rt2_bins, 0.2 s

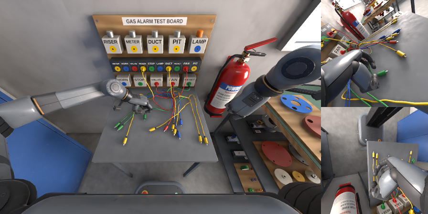R 407 -308 955, 63 -29 -72, -44 63 -64, 7, tips 17 30 107, 25 62 109, 6 44 75, -13 40 67. L 499 96 794, -1 -3 -100, -29 96 -3, 6, tips 18 -30 107, 25 -63 108, 6 -44 75, -13 -40 66. Base. Head 0 50. Camera 128 0 1281, 65 0 -76, 0 -100 0

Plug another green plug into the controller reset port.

0 128 128 128 128 128 128 239 128 128 128 128 128 128 128 128 128 128 128 128 131 128 121 125 151 140 255 128 126 127 128 131 127 128 128 126 128 128 126 128 128 128 128 128
